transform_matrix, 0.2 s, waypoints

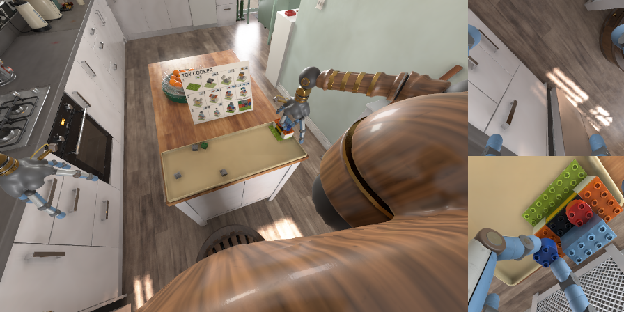R 518 -560 110, 0 0 -100, -4 -100 0, 25, tips 0 -22 178, 120 0 176, 0 22 179, -116 0 177. L 579 503 163, 0 0 -100, 0 -100 0, 195, tips 0 110 179, 110 0 179, 0 -110 179, -110 0 179. Camera 98 -29 765, 48 -22 -85, -42 -91 0
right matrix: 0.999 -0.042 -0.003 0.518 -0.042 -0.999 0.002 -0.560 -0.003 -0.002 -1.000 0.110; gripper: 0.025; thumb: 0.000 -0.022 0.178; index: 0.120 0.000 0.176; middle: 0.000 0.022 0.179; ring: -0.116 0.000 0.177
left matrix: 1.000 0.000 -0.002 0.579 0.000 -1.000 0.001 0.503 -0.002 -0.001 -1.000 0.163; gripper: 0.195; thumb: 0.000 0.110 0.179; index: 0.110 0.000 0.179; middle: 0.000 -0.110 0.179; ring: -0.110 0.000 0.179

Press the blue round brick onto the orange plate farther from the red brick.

right matrix: 0.999 -0.042 -0.003 0.519 -0.042 -0.999 0.002 -0.559 -0.003 -0.002 -1.000 0.110; gripper: 0.010; thumb: 0.000 0.005 0.161; middle: 0.000 -0.019 0.149
left matrix: 1.000 0.000 -0.001 0.579 0.000 -1.000 0.001 0.503 -0.001 -0.001 -1.000 0.163
